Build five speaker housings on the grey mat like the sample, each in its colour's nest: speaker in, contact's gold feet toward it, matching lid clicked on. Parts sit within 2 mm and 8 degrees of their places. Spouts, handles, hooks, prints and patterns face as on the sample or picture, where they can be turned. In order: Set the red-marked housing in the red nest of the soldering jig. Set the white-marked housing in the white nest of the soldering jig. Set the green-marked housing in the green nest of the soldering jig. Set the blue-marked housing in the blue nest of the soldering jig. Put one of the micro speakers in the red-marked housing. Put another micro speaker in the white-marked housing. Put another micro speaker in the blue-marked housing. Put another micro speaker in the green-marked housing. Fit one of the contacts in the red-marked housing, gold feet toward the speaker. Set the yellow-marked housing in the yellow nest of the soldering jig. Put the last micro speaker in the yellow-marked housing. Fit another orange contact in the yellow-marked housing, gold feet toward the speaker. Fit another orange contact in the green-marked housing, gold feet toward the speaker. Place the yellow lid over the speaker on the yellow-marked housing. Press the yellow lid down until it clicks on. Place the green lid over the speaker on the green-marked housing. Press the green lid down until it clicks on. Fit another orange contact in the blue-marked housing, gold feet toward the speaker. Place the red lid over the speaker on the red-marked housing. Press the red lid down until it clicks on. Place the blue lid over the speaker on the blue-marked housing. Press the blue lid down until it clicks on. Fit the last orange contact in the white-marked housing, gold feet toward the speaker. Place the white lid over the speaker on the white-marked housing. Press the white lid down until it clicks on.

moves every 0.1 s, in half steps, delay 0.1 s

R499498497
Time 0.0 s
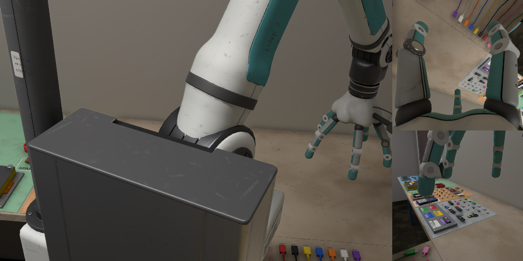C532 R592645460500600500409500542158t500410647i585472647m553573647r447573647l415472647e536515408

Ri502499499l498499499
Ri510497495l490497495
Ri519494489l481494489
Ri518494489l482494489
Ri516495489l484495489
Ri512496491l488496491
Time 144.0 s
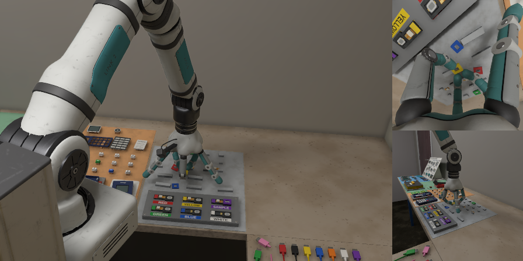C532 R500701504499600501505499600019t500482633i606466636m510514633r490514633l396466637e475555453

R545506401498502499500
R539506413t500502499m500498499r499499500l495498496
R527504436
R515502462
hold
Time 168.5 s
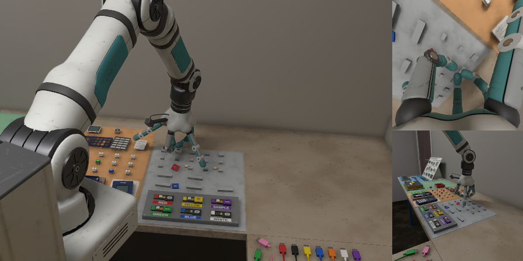C532 R492699533490599504535500594013t500485633i613463629m509512632r491512633l387463629e472566462

R554508438495480485500
R535506456496486488500
R517502478
hold
hold
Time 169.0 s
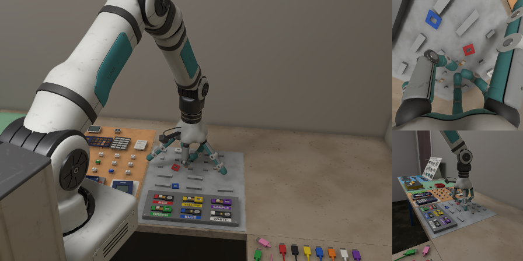C532 R503701521500600500523500597013t500485633i613463629m509512632r491512633l387463629e475562459

hold
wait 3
R495510508500490500500
R488522519500480500500
R491524513500484500500
R498522503
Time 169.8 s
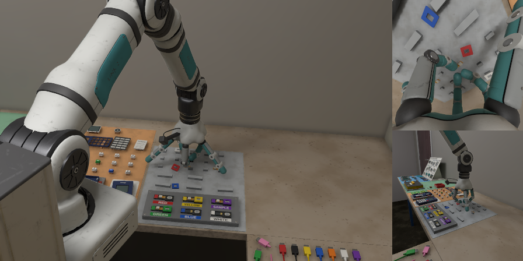C532 R501703523500600499516501599013t500485633i613463629m509512632r491512633l387463629e475565461

R501516498
R502512497
R501506498
hold
hold
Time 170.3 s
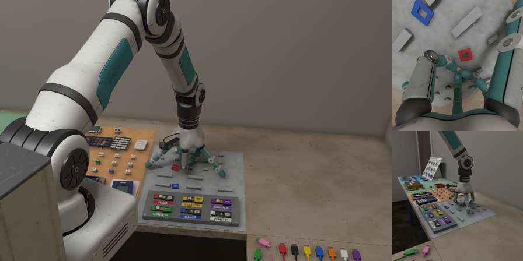C532 R501708524500600499513501599013t500486632i613463629m509512632r491512633l387463629e475568462

hold
Rt500501500m499499500r501499500
Rt500505500m497496500r503496500
hold
Rt500505500m497496500r503496500
Rt500505500m497496500r504495500
Rt500501500m499500500r502498500
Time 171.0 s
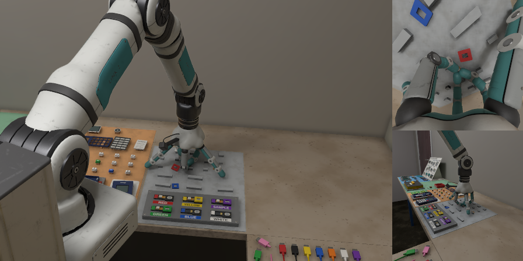C532 R501708524500600500513500599005t500490633i613463629m507508633r493508634l387463629e475568462

Rt500502498i498501501m498499498r502499497l502501502
Ri497501502l504501503
Ri497501503l504501504
Ri497501503l504501504
hold
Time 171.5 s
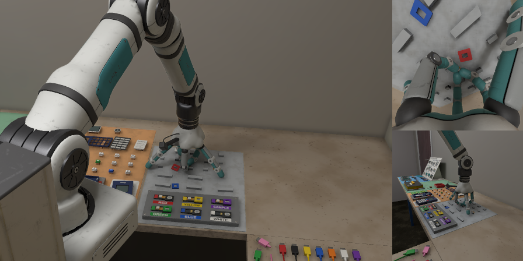C532 R501708524500600499513501599005t500490633i611464631m507508633r493508633l390464632e475568462

R502498497l501500501
R502492497i498501502l499500499
R501486498
R501478498m499499499
R499474494i501500499
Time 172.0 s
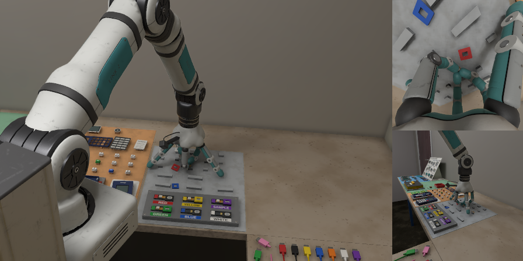C532 R501706524500600500513500599005t500490633i607465634m507508633r493508633l393465635e475567462

R501470479
R503472459m498499499
R504482431500498500500i499500500
R505494408500496500500
R507498397500496500500i498500502
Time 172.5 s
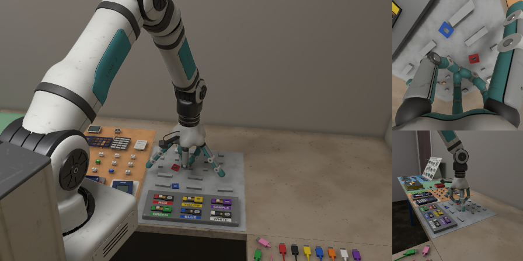C532 R501701513500600500512500599005t500490633i607465634m507508633r493508633l394466635e475559457

R508500396500496500500
R505502396500496500500
R504502398500496500500i501500499
R505504396500496500500
R504506401500496500500
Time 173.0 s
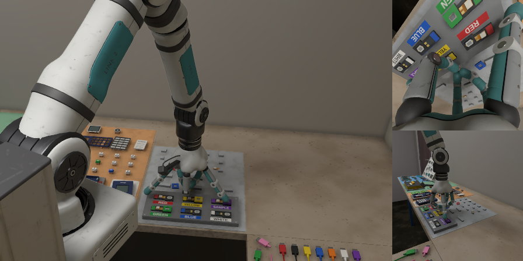C532 R502701485500600501508499600005t500490633i606465635m507508633r493508633l394466635e478548446

R503504421
R503502447498498499500
R502502475
hold
R499498497
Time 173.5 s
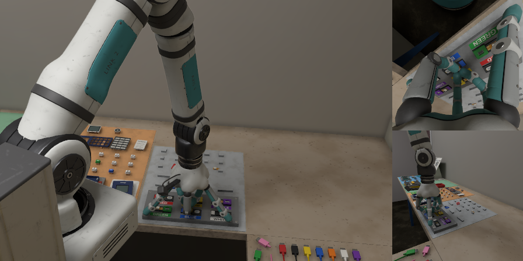C532 R503702470500600500506500600005t500490633i605466636m507508633r493508633l394466635e481545440

R499498497
hold
hold
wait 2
R498502499
R497506501
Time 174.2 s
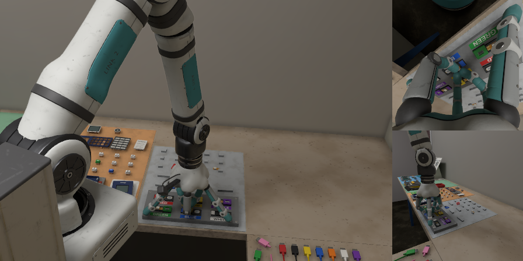C532 R503702470500600500506500600005t500490633i605466636m507508633r493508633l394466635e481545440

R498508499
R501506498
R503502495
R504502493
R503500495
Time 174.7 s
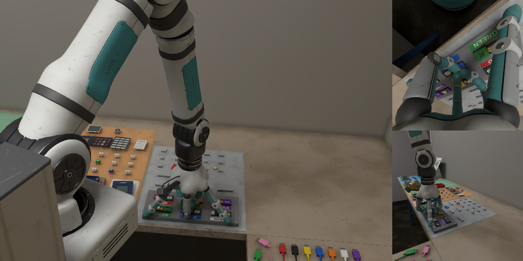C532 R503704470500600500506500600005t500490633i605466636m507508633r493508633l394466635e482546441

hold
hold
Rt500501499m498499499r501499499l498499498
Ri501500499m499500500l499500499
Rt500499500i501500500m500501500r500501500l499500500
Rl499500499
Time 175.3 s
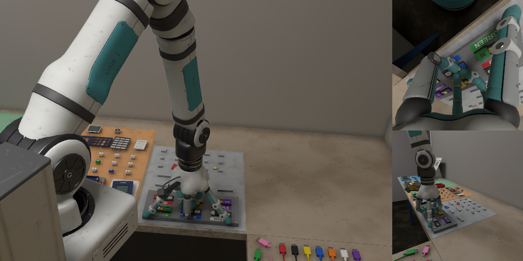C532 R503704470500600500506500600005t500491633i604467637m508509634r493508633l395466636e482546441

Rt500498500m501501500r499501500
R501500498t500495500i505498496m502503499r498503500l496498497
Rt500493500i506498495m503505499r497505500l495498495
Ri506498495m502504499l495498495
Ri504499496l496499496
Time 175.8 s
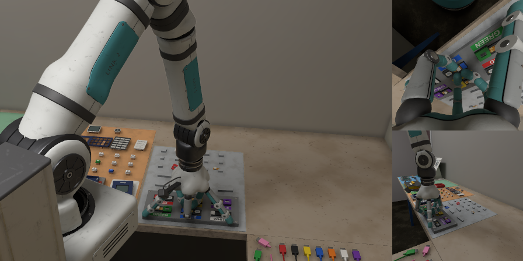C532 R503704470500600500506500600015t500484633i610465632m510512633r491512633l391465633e482546441

Rr499501500
Ri502499498
Ri504498496l499500499
Ri504498496
Ri502499498
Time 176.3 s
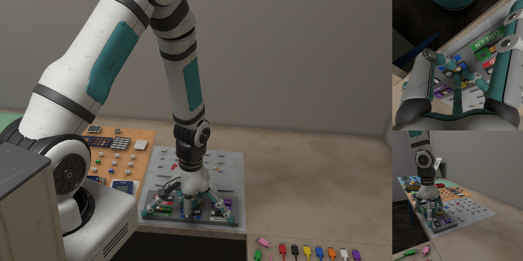C532 R503704470500600500506500600018t500483633i612464630m510514632r490514633l388464629e482546441

hold
R499496497t500498500m501502500r499502500
R499490497t500497500m502503500r498503500
R501482498t500497500
R501474498
R499470502
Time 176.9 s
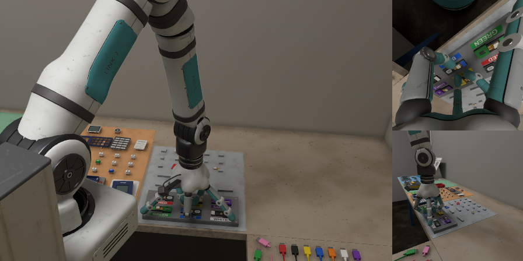C532 R504702470501600500506500600024t500480633i613463629m512516632r488516633l388464629e481545439

R495468516501506503500
R489470536501514506500
R481480566500526507500
R475492591501536510500
R472500603502540511500
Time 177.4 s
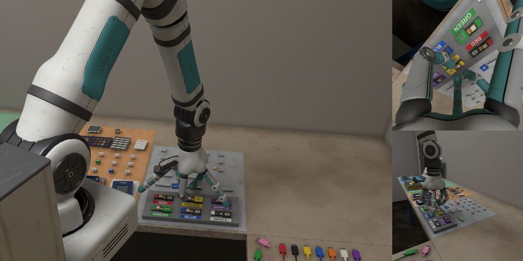C532 R500695481497600500521500598025t500479633i613463629m512517632r488517633l388464629e477542439

R472500603505540510500
R471498600506540509500
R471498600506538509500
R471498600508538510500
R473498601508540510500
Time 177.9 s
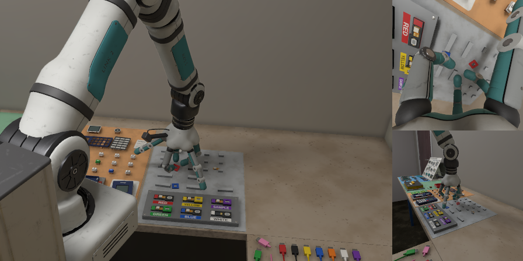C532 R492695509489599507555500584025t500479633i613463629m512517632r488517633l388464629e474550450

R473498601509540508500
R473498597509538508500
R478498574507528507500
R486498548505518503500
R495498523504510500500
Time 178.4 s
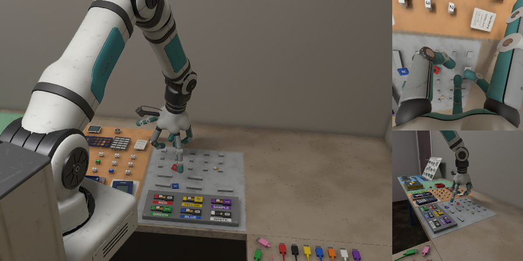C532 R485695534486598516579501562025t500479633i613463629m512517632r488517633l388464629e470559458

hold
hold
hold
hold
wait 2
R498496518
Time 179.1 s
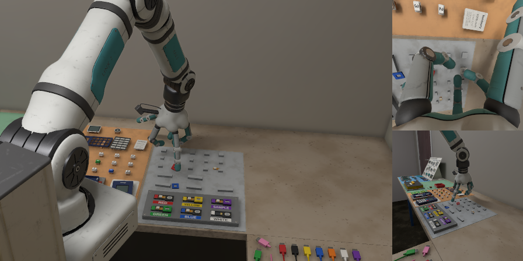C532 R485695536487597518580500560025t500479633i613463629m512517632r488517633l388464629e470560459

R494498539
R491502547
R493506543
R495518526
R500530507500500500500
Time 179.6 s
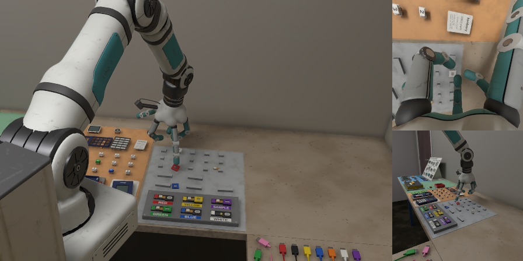C532 R484696546487597518580500559025t500479633i613463629m512517632r488517633l388464629e469565463

R502528497
R502516497
hold
Rl501500501
R500498500
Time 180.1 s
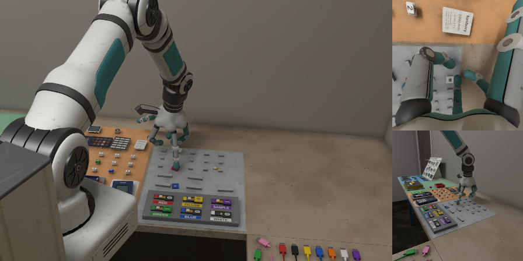C532 R484702547487598518580500559025t500479633i613463629m512517632r488517633l387464628e469570466

R500498504
R499498509
R498498511
R499498509l501500502
R500498504
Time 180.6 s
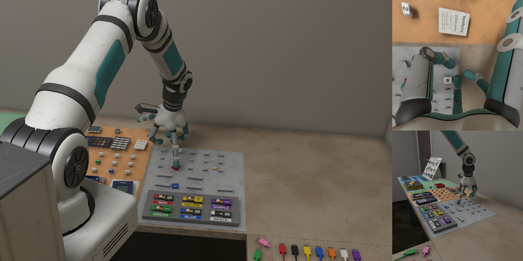C532 R483702549487598518580500560025t500479633i613463629m512517632r488517633l386463627e469571466

R499496502l502500502
R500492500l503501503
R501480498l503501503
R502474497l501501502
R502480497
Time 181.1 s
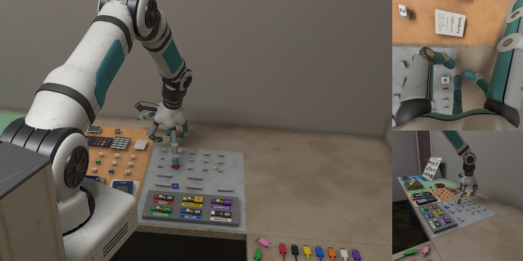C532 R483700550487598518580500560025t500479633i613463629m512517632r488517633l387463629e469570466

hold
Rl499500499
hold
R502498494
R506498480498494499500
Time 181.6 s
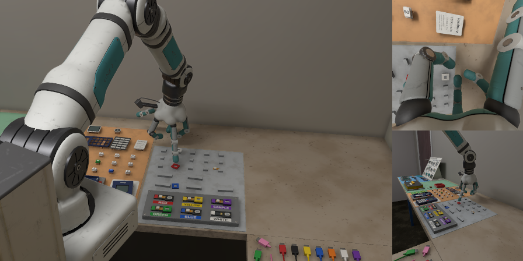C532 R483698550487597518580500559025t500479633i613463629m512517632r488517633l389464631e468569465

R513498461493484496500
R523498434489474491500
R531502411487466487500
R533504400486462484500
R531510404486462484500
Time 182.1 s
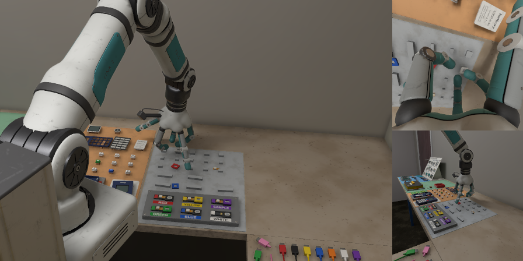C532 R489699533492599508566500575025t500479633i613463629m512517632r488517633l389464631e470564462

R524510425490470486500
R516510449494480491500
R510504473496490495500
hold
R501498498
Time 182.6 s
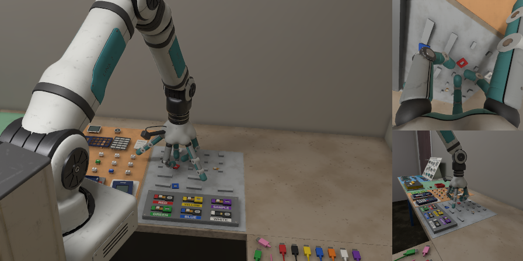C532 R494701519500600500549500587025t500479633i613463629m512517632r488517633l389464631e471559458

hold
hold
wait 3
R496508509500494500500
R495518518500490500500
R496522514500492500500
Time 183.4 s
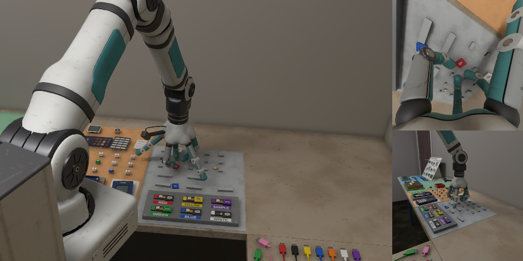C532 R493702520500600500547500588025t500479633i613463629m512517632r488517633l389464631e471560459

R498518503
R499512497
R502508497
R501504498
hold
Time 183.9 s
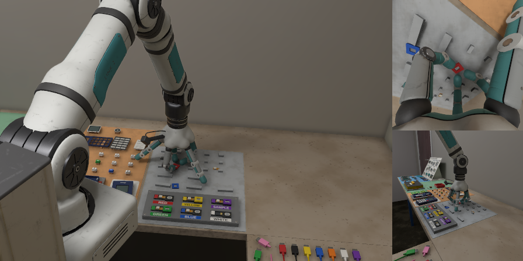C532 R493707522500600499545501590025t500479633i613463629m512517632r488517633l389464631e471564462

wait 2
Rt500504500m498497500r502497500l498499498
Rt500505500m497496500r503496500
Rt500505500r503496500
Rt500505500m497496500r503495500
Rt500502498i499500500m499499498r501498498l501500500
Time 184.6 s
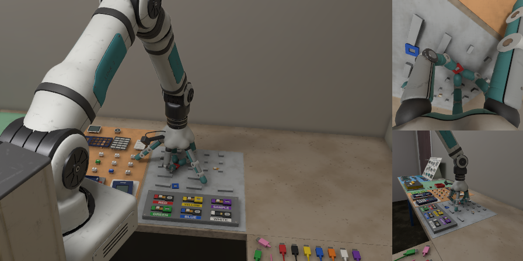C532 R493707522500600500545500590019t500483633i613463629m511514633r490514634l387463629e471564462

Ri498501502m499499498l502501502
Ri498501502l503501502
Ri495502504l501500501
Ri496501503
hold
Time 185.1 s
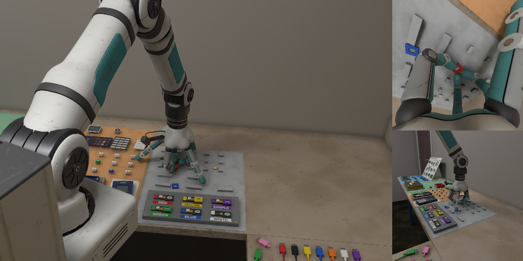C532 R493707522500600500545501590019t500483633i610464632m510514633r490514633l392465634e471564462

Rt500501499i498501502l499500499
R501494498
R501486498
R500476488500498500500t500502499l501500501
R500468471500492500500l502501502
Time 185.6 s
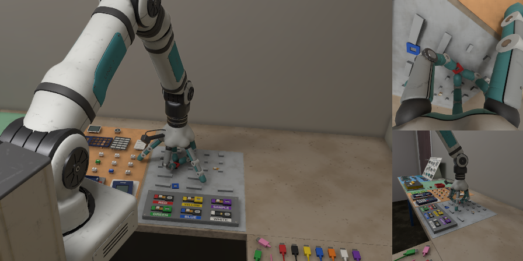C532 R493705522500600500544500590019t500483633i606466635m510514633r490514633l391465633e471564462

R497472448500486500500
R497484424500478500500l500500499
R497494408500474500500
R498500404500472500500
R495504404500472500500
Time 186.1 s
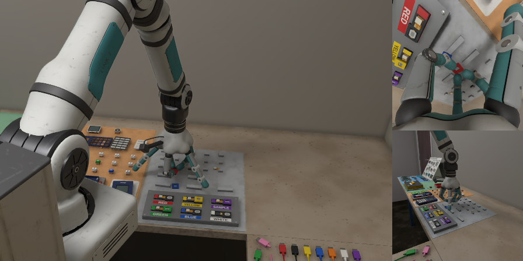C532 R492701504500600500528500596019t500483633i606466635m510514633r490514633l395466636e471553454

R495508404500472500500
R496508417500476500500
R498506440500484500500
R499504464499490502500
R500500486
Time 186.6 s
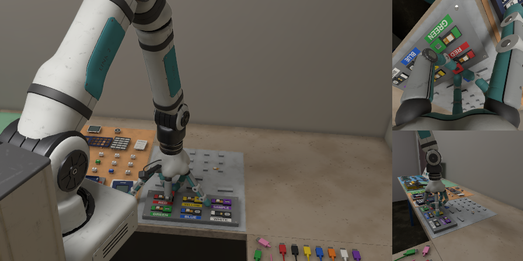C532 R490703483500600501507499600019t500483633i606466635m510514633r490514633l396466637e473547447

hold
R499498497
hold
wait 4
R499500497
R499502497501498498500
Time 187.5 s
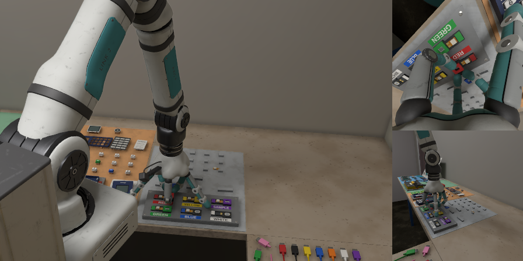C532 R490703483499600500506500600019t500483633i606466635m510514633r490514633l396466637e473546446

R499504497
R501504498500500500500
hold
hold
Rm500499500r501499499
hold
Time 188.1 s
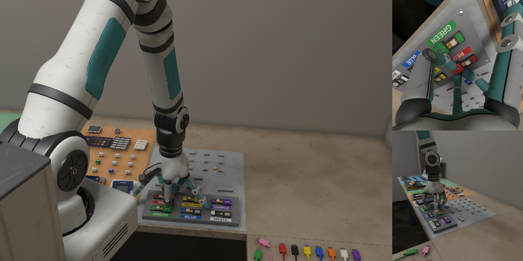C532 R490704483500600500505500600019t500483633i606466635m510514633r490514633l396466637e473547447

Rl496499497
Rt500501500r500499500l499500499
Rt500499500m500500499r499500500l500500501
Rm500501500
Rt500498500m501501500r499501500
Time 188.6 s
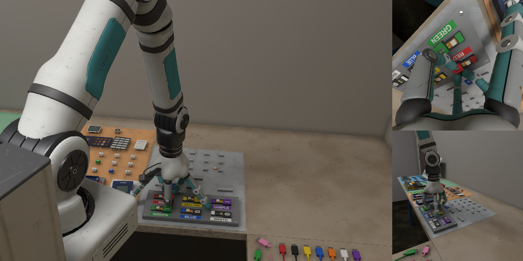C532 R490704483500600500505500600019t500483633i606466635m511514633r489514633l395466636e473547447

Rt500498500m501502500r499502500
Rt500497500r499503500
Rt500498500r499502500
hold
hold
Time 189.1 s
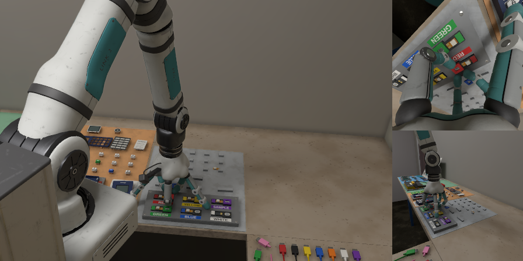C532 R490704483500600500505500600025t500479633i606466635m512516632r488517633l397467638e473547447

R499494497
R499490497
Ri502499498l496498497
R501496498i504498496l494498495
Ri505498495l492497493
Ri505498496
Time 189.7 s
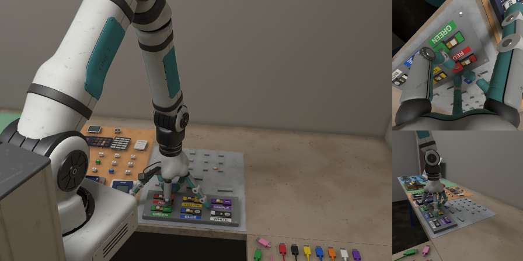C532 R490703482500600500505500600025t500479633i607465634m512516632r488517633l394466636e473546446

Rt500502500i504499497m499499500r501498500l495499496
R500498496t500505500m497496500r503495500
R503496492t500505500
Rt500505500m497496500r504495499
Rt500501500m500499500r501499499
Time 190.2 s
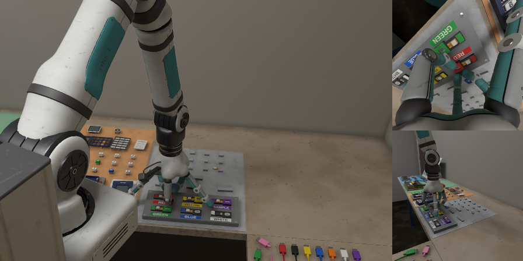C532 R490703482500600500505500600018t500483633i613463629m510514633r490513633l389464631e473546446

Rt500502499i499500501m499499499r502499499l500499500
R501502498t500502500i500500499m499499500r501499500l499499498
R499506497t500501499i500500499
R499508497t500501499i499500501m499499499r500499499l500501500
R501508498t500501500i502499498m500499500r501499500l498500499
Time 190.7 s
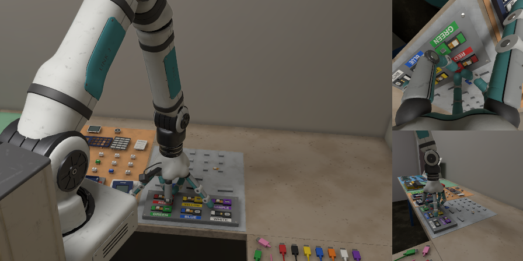C532 R490703482500600500505500600011t500486632i611464631m508512633r492511633l389464630e473546446

R501508498t500501500m500499500r501499500l499500500
R501510498i501500499l503500502
R499512497i499500500
R500512496i499501501
hold
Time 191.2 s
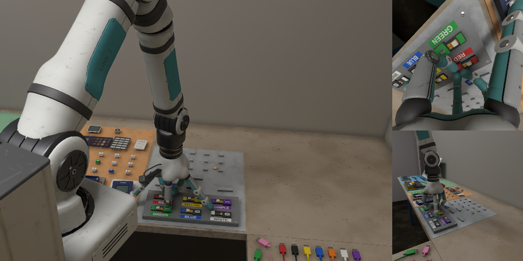C532 R491704482500600501505499600008t500487631i609464633m508510631r493509631l391464633e473547447

hold
Ri501500499m499501501l497499497
hold
hold
hold
hold
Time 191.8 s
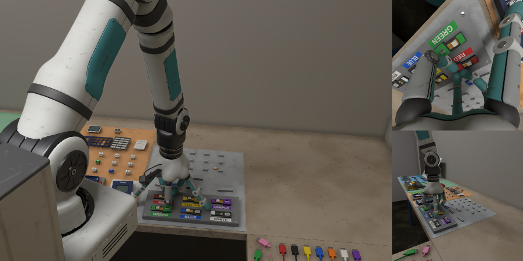C532 R491704482500600501505499600008t500488631i608465634m508510631r493509631l396466637e473547447

hold
hold
hold
hold
hold
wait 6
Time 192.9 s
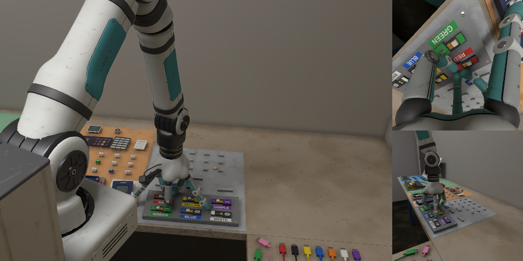C532 R491704482500600501505499600008t500488631i608465634m508510631r493509631l396466637e473547447

hold
hold
hold
hold
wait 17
R500496496t500499501i497501502r500501501l498500498
